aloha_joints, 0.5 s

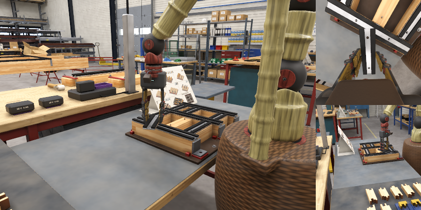R joints -33 -5 37 110 1 38 79, 391 235 149, 0 1 -100, -74 -68 0, 45. Torso joints 204. Base. Camera -300 708 436, 78 -56 -27, -58 -81 0
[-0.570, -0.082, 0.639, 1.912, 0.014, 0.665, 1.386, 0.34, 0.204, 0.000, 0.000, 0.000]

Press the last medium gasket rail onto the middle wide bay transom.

[-0.334, -0.115, 0.648, 1.953, 0.003, 0.650, 1.526, 0.25, 0.204, 0.000, 0.000, 0.000]
